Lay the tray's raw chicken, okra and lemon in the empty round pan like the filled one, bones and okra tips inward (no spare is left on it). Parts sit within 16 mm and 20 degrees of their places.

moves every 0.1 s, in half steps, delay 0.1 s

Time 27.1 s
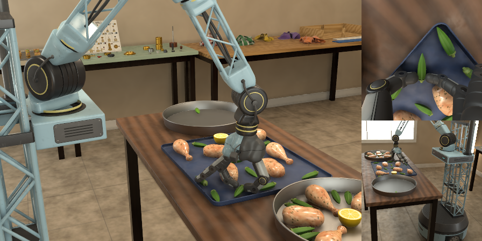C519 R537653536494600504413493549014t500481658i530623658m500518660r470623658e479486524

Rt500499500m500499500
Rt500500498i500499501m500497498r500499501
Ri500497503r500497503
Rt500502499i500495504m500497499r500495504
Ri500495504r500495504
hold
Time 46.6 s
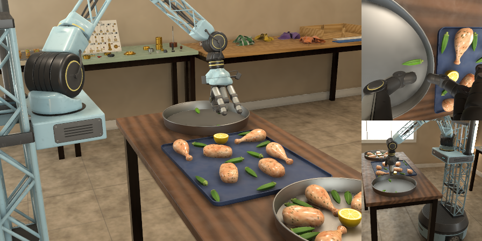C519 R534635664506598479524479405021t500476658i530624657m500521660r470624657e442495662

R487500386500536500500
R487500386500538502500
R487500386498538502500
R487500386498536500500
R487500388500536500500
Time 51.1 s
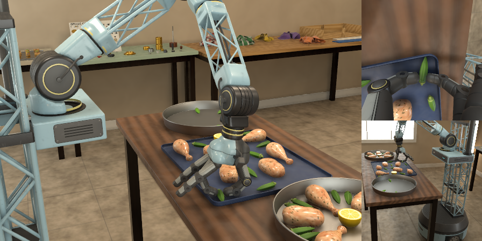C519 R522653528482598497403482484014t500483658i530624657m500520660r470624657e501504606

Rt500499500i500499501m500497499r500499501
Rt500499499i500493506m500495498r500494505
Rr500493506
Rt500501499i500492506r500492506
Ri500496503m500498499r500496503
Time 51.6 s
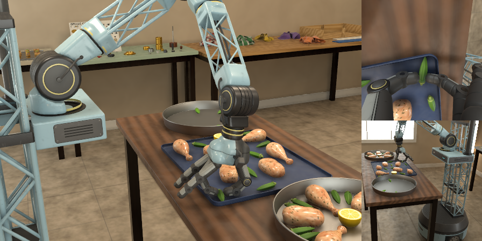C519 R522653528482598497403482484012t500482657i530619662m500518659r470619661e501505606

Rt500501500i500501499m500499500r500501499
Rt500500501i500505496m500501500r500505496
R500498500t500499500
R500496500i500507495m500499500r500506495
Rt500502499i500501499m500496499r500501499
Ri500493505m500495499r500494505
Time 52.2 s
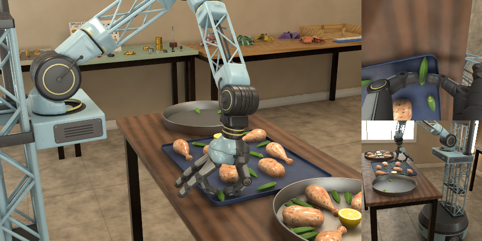C519 R522653528482598497403482484013t500482658i530620661m500519659r470620660e501504606

Ri500492506
Ri500492506m500496498r500492506
Rt500503499i500492505m500496498r500492506
Ri500492505r500492505
Ri500492505r500492505
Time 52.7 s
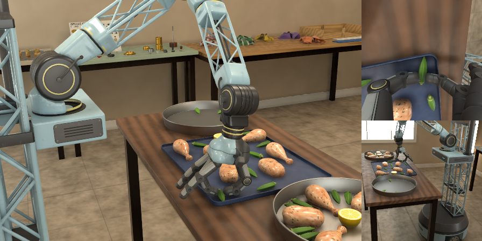C519 R522653528482598497403482484011t500483657i530614665m500517660r470615665e501504606

Rr500492505
Rt500502499i500495503r500492504
Ri500495503r500494504
Ri500495503r500496502
R500496500
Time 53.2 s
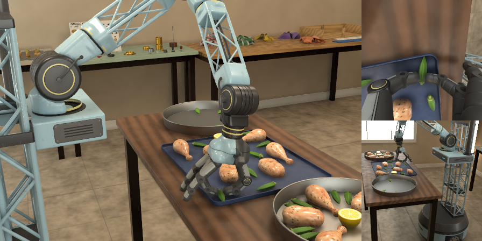C519 R522653528482598497403482484011t500483657i530605671m500518660r470603672e501504606

R500492500
R500482500
R500472502500498500500
R498454508500492500500
R496442520500484500500
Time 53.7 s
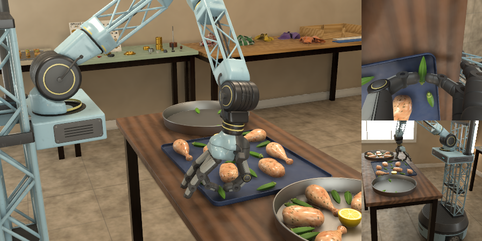C519 R522649528482598497403482484011t500483657i530600673m500517660r470600674e499502607

R493440542500474502500
R490452564500466502500e439458553
R490470578500462502500e439464557
R488486586498462502500
R488496588498464502500
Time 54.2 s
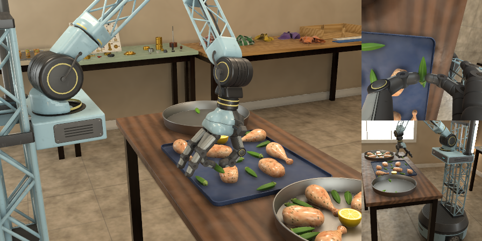C519 R520636541483598492410481460011t500483657i530600673m500517660r470600674e485490617

R486500588500464502500
R488500588500464500500
R488500588500462500500
R488500590500462500500m500495498
R486500588500464502500
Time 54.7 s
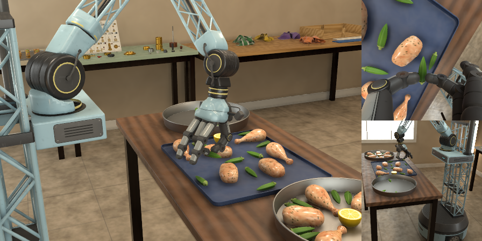C519 R516635564486598486429480432011t500483657i530600673m500517660r470600674e469483629

R488500586500464502500
R488500586500464500500
R486500588502464500500
R486500588502464500500
R488500588500462500500
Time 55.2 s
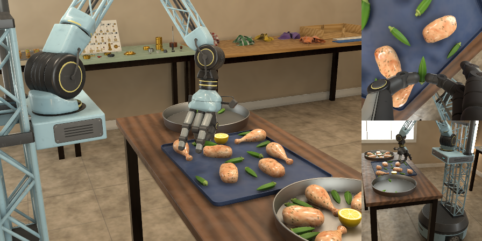C519 R513635585491598482454479414011t500483657i530600673m500517660r470600674e454479638

R486500588500462500500
R486500588500464500500
R488500586500464500500
R488500588500464500500
R486500586500464500500
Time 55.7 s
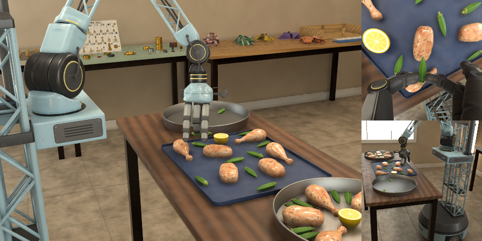C519 R510635609497598479486479403011t500483657i530600673m500517660r470600674e441477644

R486500586500462500500
R488500586500462500500
R488500586500464500500
R486500586500464500500
R488500586500464500500
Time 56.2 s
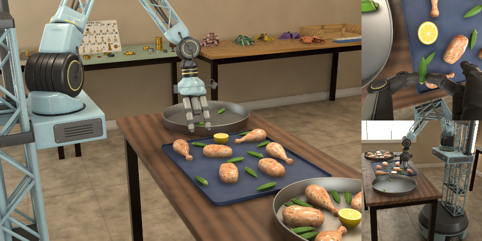C519 R506635635505598479523478405011t500483657i530600673m500517660r470600674e430478649

R486502586500462500500
R488504586502462500500
R486508584502464500500
R490514576500464500500
R490520566500464498500
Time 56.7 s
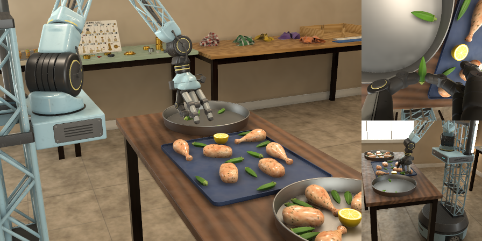C519 R502636658512597482554478419011t500483657i530600673m500517660r470600674e423479653

R493522548502464498500
R495522530502466500500
R498514514502478500500
R500504504500492500500
hold
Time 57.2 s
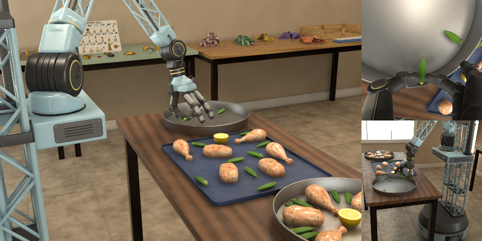C519 R501642670518597486575477438011t500483657i530600673m500517660r470600674e424481655

R500500498500500500500
R500504498
R500518498
R502534498
R504544498500498500500
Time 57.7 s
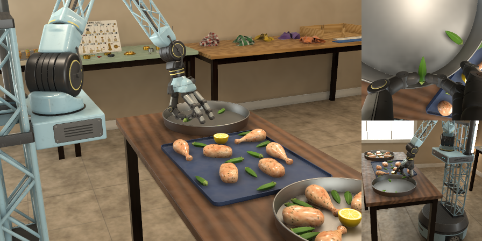C519 R500643670518597486576477439011t500483657i530600673m500517660r470600674e424482656

R502542498t500502500m500496498
R500528498t500501500m500499499
R500516500t500499500m500501500
R500506500
R500502500t500498499m500502500
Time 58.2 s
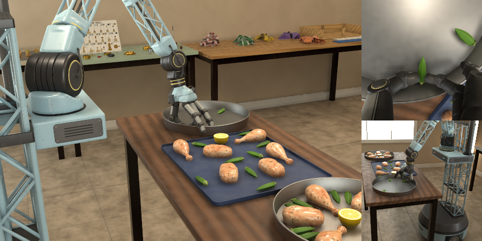C519 R501652669518597486576477440011t500483658i530600673m500517660r470600674e429488660

Rt500498500m500502500
Rt500495500i500509495m500504500r500509495
Ri500515491m500502500r500515491
Ri500516490r500516490
Ri500514490r500514490
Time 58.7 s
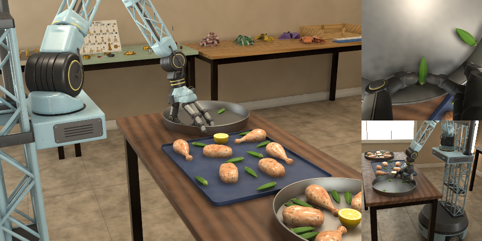C519 R501652670518597486576477440018t500479658i530607670m500520660r470607670e429488660

Ri500511492r500511491
Ri500506495
Ri500506495r500505496
R500496500
R500484500
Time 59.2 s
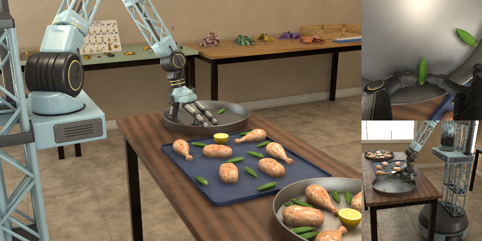C519 R501652669518597486576477440020t500477657i530622659m500521660r470623658e429488660

R500468498
R504448488500502500500
R509434474500504500500
R523438447500508500500
R532454423500508502500
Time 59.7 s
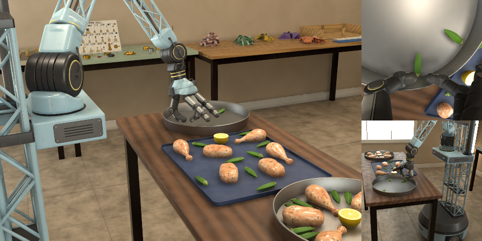C519 R502642667518597486575477439020t500477657i530625657m500521660r470624657e425481654

R542476409500508502500
R544490401500510500500
R544496401500510500500
R542500401500510500500
R544500401500508500500
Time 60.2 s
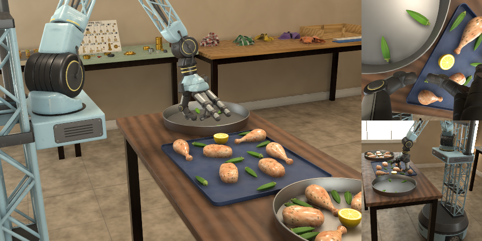C519 R512635644516598485570478432020t500477657i530625657m500521660r470624657e434474642

R542500401500508500500
R542500401500510500500
R544500401500510500500
R544500401500508500500
R544498401500508500500
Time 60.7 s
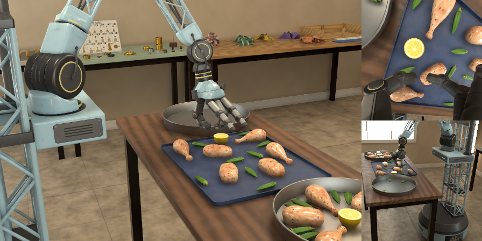C519 R524636617514598485565479427020t500477657i530625657m500521660r470624657e449472631

R542498401500510500500
R542500403500510500500
R542500403500508500500
R544500401500508500500
R544500399500510500500
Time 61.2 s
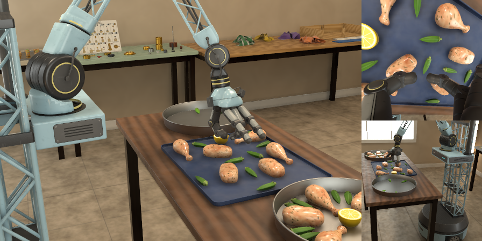C519 R536635591512598484559480422020t500477657i530625657m500521660r470624657e463473617

R544500401500510500500
R542498401500508500500
R542498401500508500500
R542502401500510500500
R542506403500510500500
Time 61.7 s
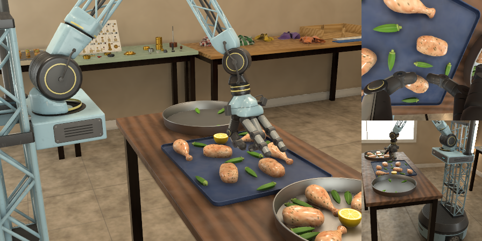C519 R547635564510598484552481417020t500477657i530625657m500521660r470624657e475476602

R540508407500508498500
R538512413500508498500
R528520433500508500500
R519522456500508500500
R510514480
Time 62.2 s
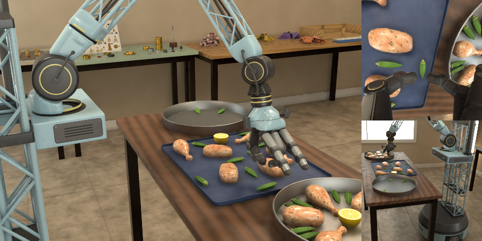C519 R558639541508598484545482413020t500477657i530625657m500521660r470624657e487482590

hold
hold
hold
R496522500498496500500
R492542500500492500500
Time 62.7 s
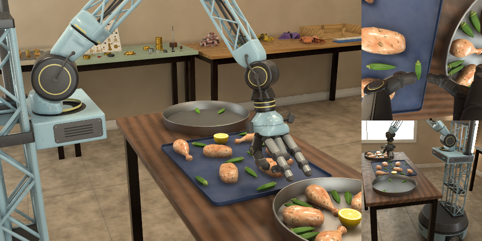C519 R559640539508598483543481412020t500477657i530625657m500521660r470624657e489484588

R492552500500492500500
R494544500
R496534502500498500500
R500520500t500502500m500499500
R500510500t500505500m500495500
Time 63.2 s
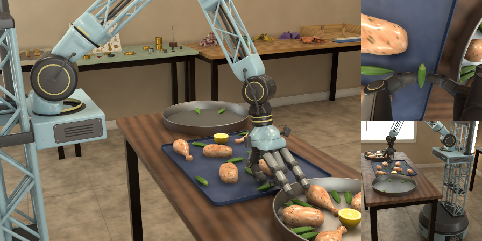C519 R557652539509598483548481414020t500477657i530625657m500521660r470624657e494489586

R500504500
R500502500m500495500
Rt500503500m500500501
Rt500499500i500498501m500498499r500499501
Rt500500499i500496504m500497498r500494505
